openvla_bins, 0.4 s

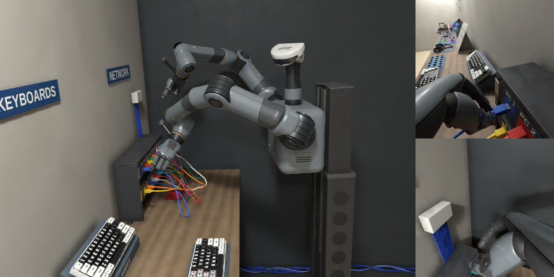R -191 -192 1702, -50 83 26, 8 -25 96, 10, tips 26 28 124, 25 64 124, 6 44 75, -13 40 67. L -215 121 1490, -50 83 27, 8 -26 96, 0, tips 25 -38 125, 24 -55 124, 6 -43 75, -13 -40 67. Base. Camera 674, -5 -97 -25

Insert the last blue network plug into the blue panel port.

128 128 128 128 128 128 25 128 128 128 128 128 128 128 128 128 128 128 128 120 128 129 128 128 128 0 127 136 131 128 124 130 128 128 128 128 128 128 128 128 128
